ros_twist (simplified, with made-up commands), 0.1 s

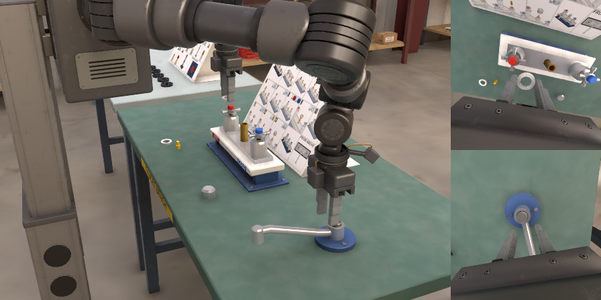R 440 -381 937, 0 0 -100, -1 -100 0, 37. L 410 125 1054, 0 1 -100, 1 -100 -1, 35. Base. Camera -69 -1150 1505, 31 85 -42, 94 -35 -2

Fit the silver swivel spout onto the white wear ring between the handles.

right_twist: {linear: {x: 0.000, y: 0.000, z: 0.000}, angular: {x: 0.00, y: 0.00, z: 0.00}}
right_gripper: {position: 0.037}
left_twist: {linear: {x: 0.058, y: -0.175, z: -0.073}, angular: {x: 0.00, y: 0.00, z: 0.00}}
left_gripper: {position: 0.025}
cmd_vel: {linear: {x: 0.000, y: 0.000}, angular: {z: 0.00}}
